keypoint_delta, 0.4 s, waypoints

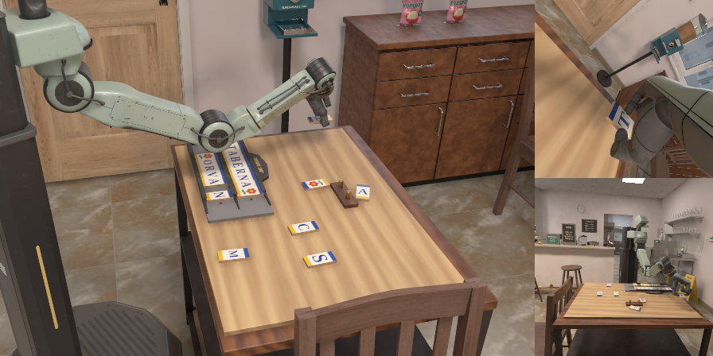R 186 845 1740, 33 94 11, -23 -4 97, 18, tips 22 30 129, 23 82 131, 8 54 77, -14 51 69. Base. Camera 944, 1 52 85, 100 -1 0

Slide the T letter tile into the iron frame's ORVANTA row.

R476454475495499496513501468t500506498i501491497m500500499r500500500 B500500500
